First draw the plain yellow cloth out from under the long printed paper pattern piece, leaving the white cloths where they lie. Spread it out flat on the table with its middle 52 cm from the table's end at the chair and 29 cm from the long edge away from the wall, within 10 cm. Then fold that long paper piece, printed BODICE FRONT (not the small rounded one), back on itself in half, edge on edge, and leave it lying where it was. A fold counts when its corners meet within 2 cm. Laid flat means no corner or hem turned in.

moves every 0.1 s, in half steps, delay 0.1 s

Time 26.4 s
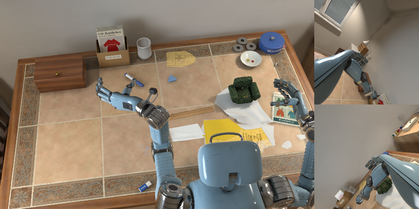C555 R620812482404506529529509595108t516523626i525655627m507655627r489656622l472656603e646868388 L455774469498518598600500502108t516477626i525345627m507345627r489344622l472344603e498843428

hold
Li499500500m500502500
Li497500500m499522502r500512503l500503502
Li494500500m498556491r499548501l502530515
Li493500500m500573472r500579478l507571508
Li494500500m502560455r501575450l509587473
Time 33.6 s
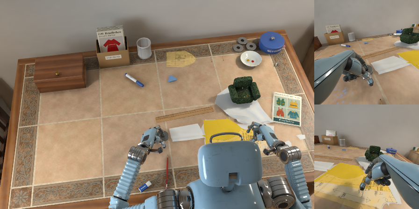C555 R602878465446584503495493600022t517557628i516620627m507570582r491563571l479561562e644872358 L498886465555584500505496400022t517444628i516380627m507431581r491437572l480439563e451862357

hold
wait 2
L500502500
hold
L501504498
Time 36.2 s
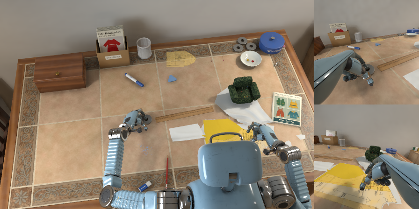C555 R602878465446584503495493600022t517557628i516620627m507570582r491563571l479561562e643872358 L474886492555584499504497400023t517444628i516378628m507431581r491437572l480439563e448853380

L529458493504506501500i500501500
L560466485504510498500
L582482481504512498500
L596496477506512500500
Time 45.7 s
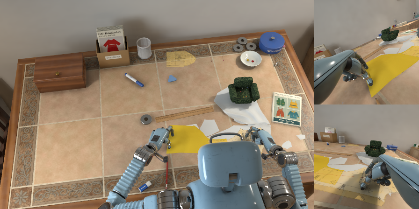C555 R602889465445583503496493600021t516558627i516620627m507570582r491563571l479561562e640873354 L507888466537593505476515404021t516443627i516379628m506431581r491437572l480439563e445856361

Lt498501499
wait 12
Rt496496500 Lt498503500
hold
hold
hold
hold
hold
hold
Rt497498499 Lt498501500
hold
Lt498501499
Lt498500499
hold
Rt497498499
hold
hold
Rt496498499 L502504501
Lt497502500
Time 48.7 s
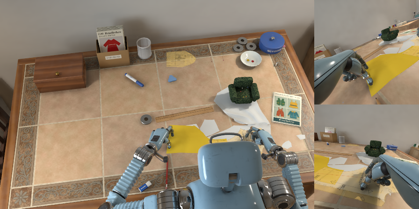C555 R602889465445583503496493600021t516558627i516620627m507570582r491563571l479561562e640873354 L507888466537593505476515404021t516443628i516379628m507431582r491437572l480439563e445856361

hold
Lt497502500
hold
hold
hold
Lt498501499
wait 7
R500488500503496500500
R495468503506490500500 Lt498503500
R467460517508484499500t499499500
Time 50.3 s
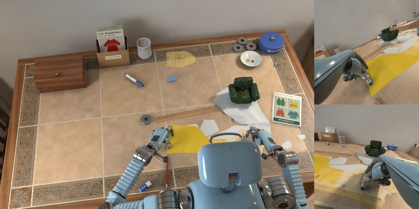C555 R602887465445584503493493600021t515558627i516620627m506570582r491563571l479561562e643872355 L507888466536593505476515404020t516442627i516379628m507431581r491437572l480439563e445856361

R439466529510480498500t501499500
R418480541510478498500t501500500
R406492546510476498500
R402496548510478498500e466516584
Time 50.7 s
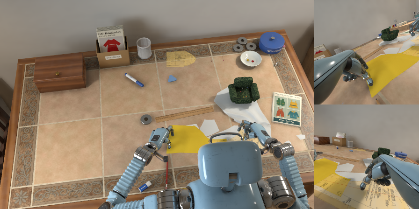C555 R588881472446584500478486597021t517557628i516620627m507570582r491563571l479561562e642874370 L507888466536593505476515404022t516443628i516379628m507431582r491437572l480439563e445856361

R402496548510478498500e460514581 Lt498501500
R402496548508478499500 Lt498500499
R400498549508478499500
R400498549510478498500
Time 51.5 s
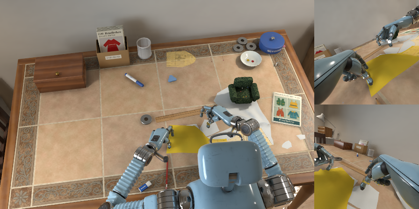C555 R546880493451587492446476581021t517558628i516620627m507570582r491563571l479561562e623872407 L507888466536593505476515404020t516442627i516379628m507431581r491437572l480439563e445856361

R455532522504494501500
R476540513503498500500
R489538507 Lt498503500
R496522502
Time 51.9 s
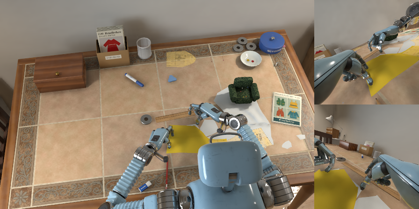C555 R536887497452587492441474577021t517558628i516620627m507570582r491563571l479561562e618872410 L507888466536593505476515404020t516442627i516379628m507431581r491437572l480439563e445856361

hold
hold
Rt498499500 L497506500
L484508500499498504500
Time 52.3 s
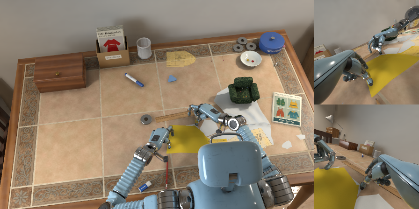C555 R536887497451587492441474577020t518558628i516620627m507570582r491563571l479561562e618872410 L507888466536593505475515404021t516443628i516379628m507431582r491437572l480439563e445856361

L469510503498496512500
Rt497499500 L455510504496494517500
L446510504493494520500t497501499
R501512498 L442510503489494522500
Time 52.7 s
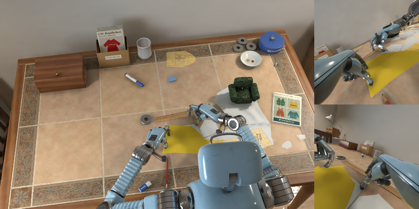C555 R536887497452587492441474577021t517558628i516620627m507570582r491563571l479561562e618872410 L499888466528596504477511403021t517443628i516379628m507431582r491437572l480439563e443853361

Rt497499500 L435506502486494522500t497501499
L428502499490496515500
R500512500 L424498493498496506500
L423498492500496503500
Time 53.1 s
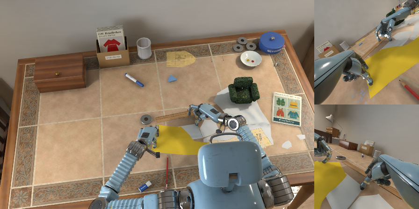C555 R536887497452587492441474577021t517558628i516620627m507570582r491563571l479561562e618872410 L486889466516599498480501402020t516442627i516379628m507431582r491437572l480439563e439846362

Rt497499500 L424498493499496502500t499501500
Rt497500500 L423504492499496502500t500501500
L420506492502496501500
Rt496500500 L418508491502496501500
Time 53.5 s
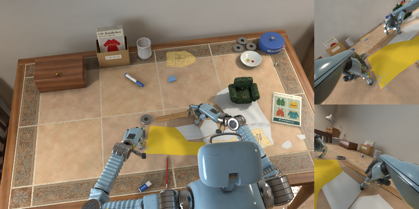C555 R536887497452587492441474577021t517557628i516620627m507570582r491563571l479561562e618872410 L467889464515599498483501401021t517442627i516379628m507431582r491437572l480439563e433836356

L420512490499496502500
L420510490499496502500t499500500
Rt496499499 L421504488497496500500
L421502488496496502500
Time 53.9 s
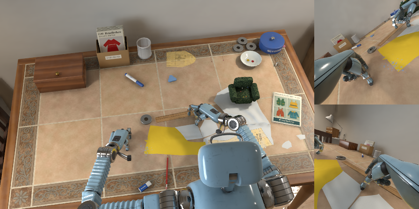C555 R536887497451587492442474577021t516558628i516620627m507570582r491563571l479561562e618872410 L450889462515599500486502401021t517442628i517379627m507431582r491437572l480439563e431830353

L424500488499496502500i499501500
L425498489499496502500
L424498488498496499500
L424502485500496497500
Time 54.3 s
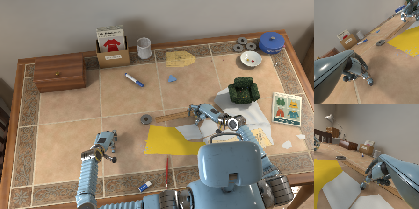C555 R536887497452587492442475577021t516558627i516620627m507570582r491563571l479561562e618872410 L433889460514599499488501401021t517443628i516380627m507431582r491437572l480439563e432831351

L422508481501496496500i501500500
L420508480502496494500
L422508478502496491500
L426510476502494491500
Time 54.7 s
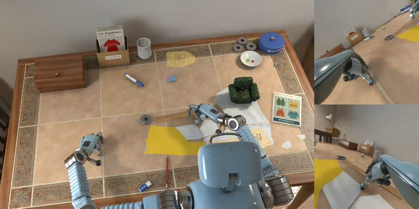C555 R536887497452587492442475577021t516558627i516620627m507570582r491563571l479561562e618872410 L415889456519598502491503400020t517443628i516380627m507431582r491437572l480439563e433836353

L432512479501494493500
L446510483501496496500t498500500
L462508489500498497500
L481508494t497501500
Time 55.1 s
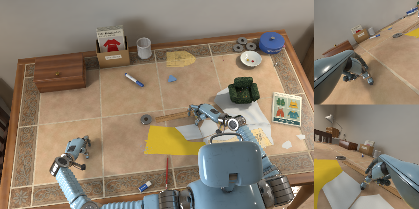C555 R536887497451587492442474577020t516558627i516620627m507570582r491563571l479561562e618872410 L403889452525597504495506400020t518442628i517380627m507431582r491437572l480439563e434837359

hold
Lt496501499
Rt496498500
L500504500t496501499
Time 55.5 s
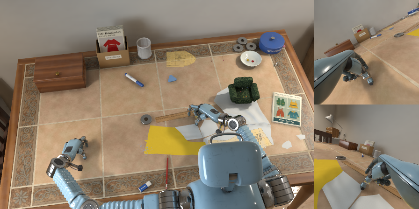C555 R536887497451587492442474577020t516558627i516620627m507570582r491563571l479561562e618872410 L401889451525597504495505400019t517441627i517380627m507431582r491437572l480439563e434837359

L504486501500502500500t496502500
L516468503501502498500
L544460513501504496500t499502500
L573468522501506496500t500500499
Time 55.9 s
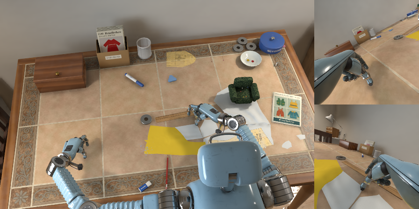C555 R536887497452587492441474577021t516557628i516620627m507569582r491563571l479561562e618872410 L406884452527596504494506400021t516443628i517380627m506431582r491437572l480439563e433835355

L592484528502506494500t500499500e499494473
R501514498 L600496530502504494500
L605500531501504493500
L606500532502506491500
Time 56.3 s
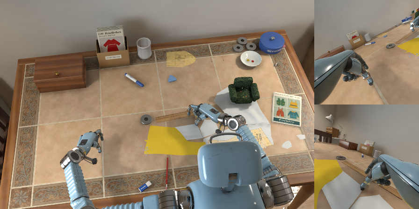C555 R536887497452587492442474577021t516557628i516620627m507569582r491563571l479561562e618872410 L427881458530595504490507401020t517442628i517380627m507431582r491437572l480439563e433834351

Rt497500499 L603500533504506493500
L603500533502504494500
R503512500 L605500531501504493500e498500514
R503512500 L603500533504506493500e499502523
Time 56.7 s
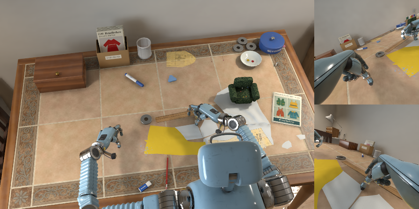C555 R536887497452587492442475577020t516558627i516620627m507570582r491563571l479561562e618872410 L450881465535594503487508401020t517442628i517380627m507431582r491437572l480439563e433835353

L603502533504506493500
L603500533502506494500
L602500531502504494500
Rt497498500 L598504530502504494500
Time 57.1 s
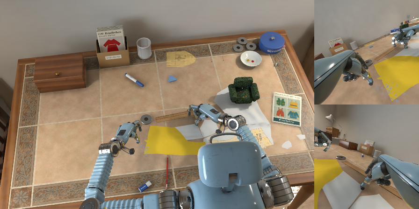C555 R536887497452587492442475577020t516558627i516620627m507570582r491563571l479561562e618872410 L473881471539592504484511402020t517442628i517380627m507431582r491437572l480439563e434837360

L576520522501504496500
L548534515
L528540508501500498500
L516536503
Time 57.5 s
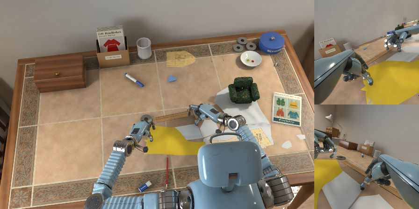C555 R536887497452587492442474577021t516558627i516620627m507570582r491563571l479561562e618872410 L485887475541591504482512402020t517442628i517380627m507431582r491437572l480439563e437844365

L507522501
Lt499500500
R500512500t497498499
hold
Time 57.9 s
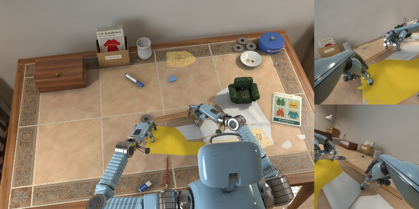C555 R536887497452587492442474577021t516558627i516620627m507570582r491563571l479561562e618872410 L486888475541591504482512402020t517442628i517380627m507431582r491437572l480439563e438845365

L497514497t498501500
L484514494
L467514490
L452514488500500500500
R502512501t497497500 L445514487t497502500
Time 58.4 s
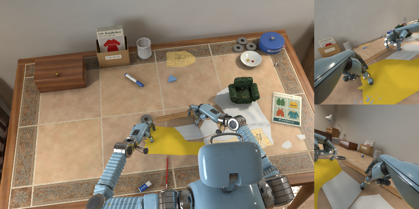C555 R536887497451587492442474577020t516559627i516620627m507570582r491563571l479561562e618872410 L481888474542591504482512402019t518442628i517380627m507431582r491437572l480439563e437843364

L439514488500500500500t496502500
R500512500 L432514487500498500500
Rt497497500 L429514487
R503512500 L427514490500498503500t495502499
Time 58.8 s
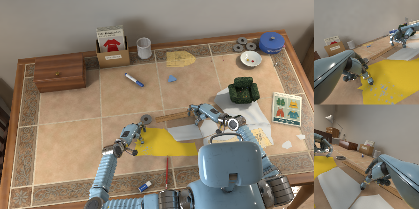C555 R536887497451587492442474577021t516558628i516620627m507570582r491563571l479561562e618872410 L468888472542590504484512402019t518441628i517380627m507431582r491437572l480439563e436842360

L427514490500496503500t495503499
L427514490
L427514490500498503500t495502499
L427514490500498503500
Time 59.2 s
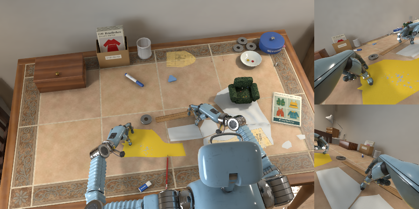C555 R536887497451587492442474577021t516558628i516620627m507570582r491563571l479561562e618872410 L455889470542591505485512402020t517442627i517380627m507431582r491437572l480439563e437843359

R500514500 L425514489500498503500t495503499
L427514488502496501500
Rt497497499 L428514486502496501500t495504499
R501514498 L426514485500496503500e498496509
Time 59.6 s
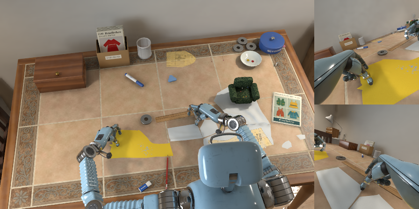C555 R536887497451587492442474577021t516557628i516620627m507570582r491563571l479561562e618872410 L437889468541591506488512401019t517441627i517380627m507431582r491437572l480439563e437843361

L428514483500494503500
L427514480500494503500t495505499
L429514479500496503500t495505499
Rt496497499 L429514479500496503500
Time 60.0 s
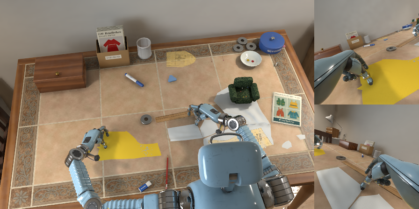C555 R536887497451587492442474577021t516558627i516620627m507570582r491563571l479561562e618872410 L422889465540592508492512401019t516441627i517380627m507431582r491437572l480439563e436841364

L430514480500494503500
L435514481t495505499
L448514484499496502500
L462514489
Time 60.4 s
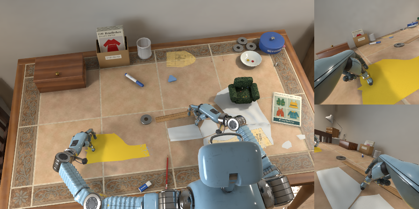C555 R536887497451587492442474577020t516558627i516620627m507570582r491563571l479561562e618872410 L408888461539592509495512401020t516442627i517380627m507431582r491437572l480439563e436839370

L480514493
Rt497496499 L493514496502500501500
hold
hold
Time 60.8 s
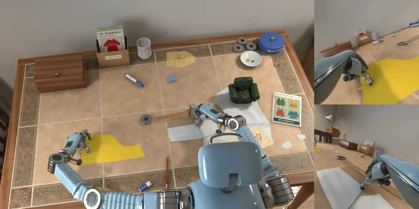C555 R536887497451587492442474577020t516558627i516620627m507570582r491563571l479561562e618872410 L404888461538592510496512401020t516442627i517380627m507431582r491437572l480439563e436839372

R500492500501494498500t497491500i500504500 L500494497500500500500
R503470500504486495500t497490500 L503474500498498499500
R512448495507478495500t498492500 L522458511498498496500
R530446483508472494500t500499500e530468526 L548454520497498495500t500501500e489480467
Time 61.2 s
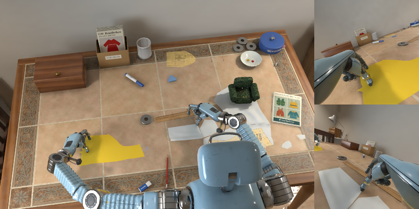C555 R536884497454588491437475574027t515553628i516623627m507569582r491563571l479561562e619870412 L404887461539592509497511401021t515443627i517380627m506431582r491437572l480439563e435838369

R553464472508470491500t501503500e543474511 L573472531495498493500t501499500
R573482460508470491500e555478497 L588490538495498493500
R584492456506468490500t501502500e560478491 L597498540496498492500
R586494455506466490500 L598496542496496492500
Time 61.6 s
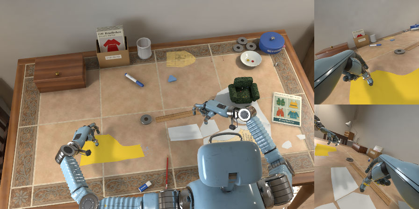C555 R549876490463592487420476555027t516553628i516624627m507569582r491563571l479561562e632864414 L421880468543590505499506400020t517443628i517380627m507431582r491437572l480439563e433835363

R586494455506466490500 L598498542495496493500
R587496456506468490500 L597496543495498493500
R591498464506468490500 L597496543496498492500
R593500474506466490500 L597496543496496492500
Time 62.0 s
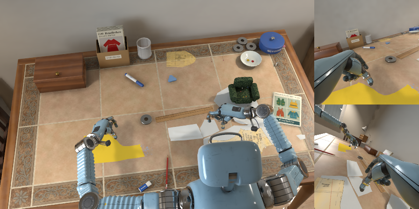C555 R568875480474595485408480532027t517553628i516624627m507569582r491563571l479561562e643858412 L443879477548588503502502400020t517442628i517380627m507431582r491437572l480439563e433834366

R593502480506466487500 L597498543495496493500
R595504484506468487500 L594498543495498493500
R597504485506468490500 L588502541497498495500
R595504484506468490500 L580510536497498495500e513508543
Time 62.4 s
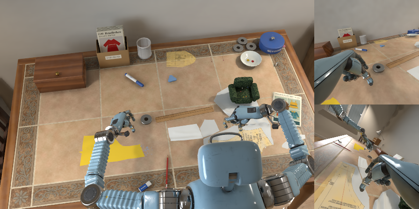C555 R589876476485598486401486508027t517553628i516624627m507569582r491563571l479561562e649851414 L464879486553585500504498400020t517442628i517380627m507431582r491437572l480439563e435834375

R595504484506468487500 L552520526
R594504485506468487500 L527528515
R590508484505470488500e521454515 L509522505
R580514486506474490500e525450511
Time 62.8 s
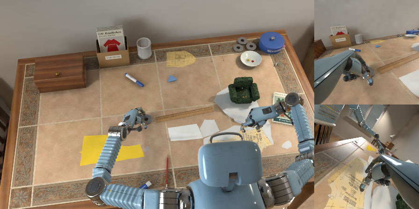C555 R607877473495599489401493487027t517553628i516624627m507569582r491563571l479561562e652845416 L474883491554584500505497400020t517442628i517380627m507431582r491437572l480439563e437837379

R558526494504484493500e518464507
R533532499e503486505
R513522500
hold
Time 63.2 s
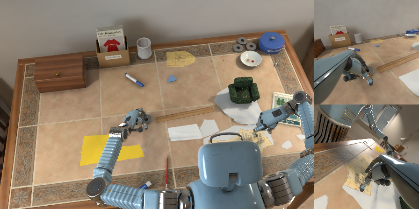C555 R621882472500600491403498474027t517553628i516624627m507569582r491563571l479561562e655838417 L475884491554584500505497400020t517442628i517380627m507431582r491437572l480439563e438837379

hold
hold
L500510503500498500500
L500518503498498499500
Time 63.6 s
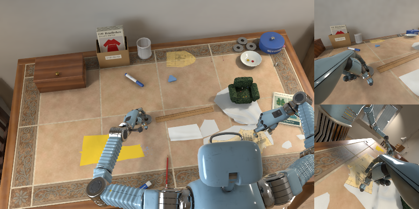C555 R621882472501600491403498474027t517553628i516624627m507569582r491563571l479561562e655838417 L475884491554584500505497400020t517442628i517380627m507431582r491437572l480439563e438838379

L500514503
hold
L500500500
hold
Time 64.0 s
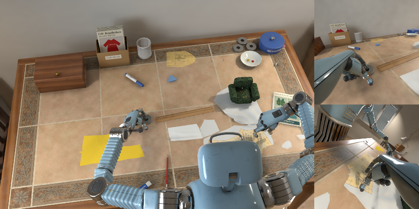C555 R621882472501600491403499474027t517553628i516624627m507569582r491563571l479561562e655838417 L475887491555584500505496400020t517442628i517380627m507431582r491437572l480439563e439839380

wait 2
L500502500
hold
L501502498
hold
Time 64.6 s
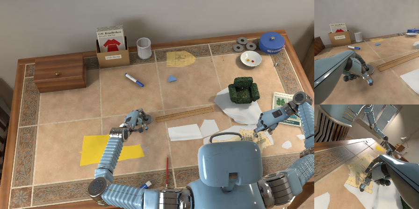C555 R621882472501600491403499474027t517553628i516624627m507569582r491563571l479561562e655838417 L475887491555584500505496400020t517442628i517380627m507431582r491437572l480439563e439839380

L498502499
hold
L500500500
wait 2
L500502500
L500504500
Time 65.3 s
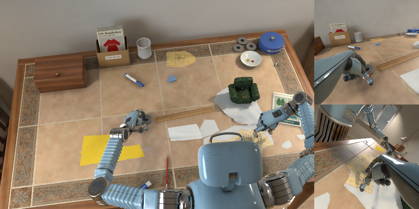C555 R621882472501600491403499474027t517553628i516624627m507569582r491563571l479561562e655838417 L475888491555584500505496400020t517442628i517380627m507431582r491437572l480439563e439839380

hold
L500502497
hold
L500500500
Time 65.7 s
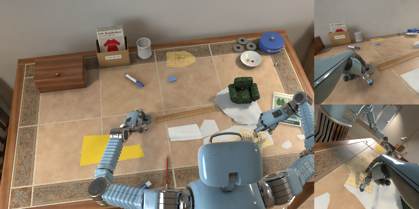C555 R621882472501600491403499474027t517553628i516624627m507569582r491563571l479561562e655838417 L475888491555584500505496400020t517442628i517380627m507431582r491437572l480439563e439840380

hold
L500500497i499499500
L504500483
L509500465
L511498449
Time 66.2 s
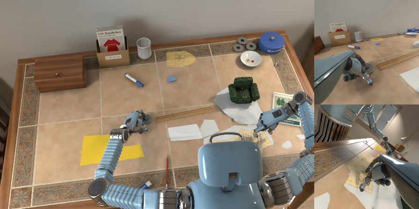C555 R621883472501600491403499474027t517553628i516624627m507569582r491563571l479561562e655838417 L475888489554584500506496400021t517442628i516379627m507431582r491437572l480439563e438839377

L516500440i501501500
L526500441i501502500
L537498447
L544500454
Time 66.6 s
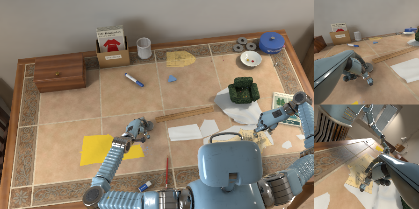C555 R620882472501600491403498474027t517553628i516624627m507569582r491563571l479561562e655838417 L479888477554584500506496400021t517442628i516379627m507431582r491437572l480439563e435837366

L549500460
L554500464
L553500466
L543500471
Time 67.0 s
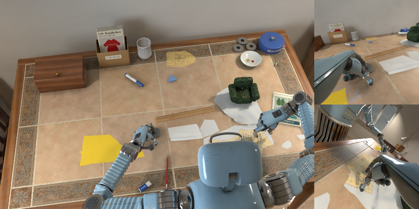C555 R621882472501600491403498474027t517553628i516624627m507569582r491563571l479561562e655838417 L490888468554584500506496400020t517442628i516379627m507431582r491437572l480439563e437843361

L532498477i500501500
L519482487
L512464495503500500500
L531458497506498500500
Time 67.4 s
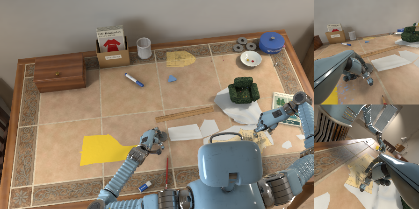C555 R621882472501600491403499474027t517553628i516624627m507569582r491563571l479561562e655838417 L496885464554584500506497400020t517442628i516380627m507431582r491437572l480439563e438844359

L558466499507498501500
L582480499507498501500i500499500
L598492499507496501500
L603496499507496501500
